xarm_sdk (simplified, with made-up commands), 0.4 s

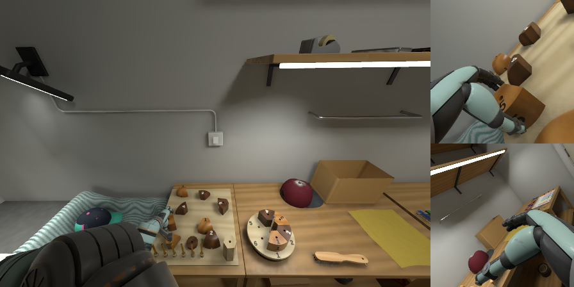R 318 -273 1076, 49 87 -2, 87 -49 6, 81, tips 13 -10 103, 18 89 104, 3 90 105. L 196 557 854, 20 19 -96, -70 -66 -27, 70, tips 13 2 104, 18 -80 106, 3 -80 105. Base. Head 46 28. Camera 62 67 1538, 60 64 -48, 72 -69 -1
right.set_servo_cartesian([318.4, -272.9, 1075.9, 107.3, -86.2, 133.2])
right.set_gripper_position(850)
right.move_thumb(12.6, -10.4, 103.3)
right.move_index(17.8, 89.0, 104.3)
right.move_middle(3.4, 89.7, 105.3)
left.set_servo_cartesian([196.2, 556.9, 853.7, -164.1, -0.1, -46.7])
left.set_gripper_position(737)
left.move_thumb(13.0, 2.2, 104.5)
left.move_index(18.1, -80.3, 105.5)
left.move_middle(3.2, -80.2, 105.0)
base.move(0.0, 0.0, 0.0)
head.move(46.4, 28.0)

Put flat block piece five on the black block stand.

right.set_servo_cartesian([318.4, -273.0, 1075.9, 108.1, -86.2, 132.5])
right.move_thumb(12.6, -10.3, 103.3)
left.set_servo_cartesian([195.7, 556.5, 847.4, -164.1, 0.0, -46.7])
left.set_gripper_position(657)
left.move_thumb(13.0, -2.8, 104.5)
left.move_index(18.1, -76.3, 105.5)
left.move_middle(3.2, -75.2, 105.0)
base.move(-0.1, 0.1, 0.0)
head.move(46.3, 28.0)
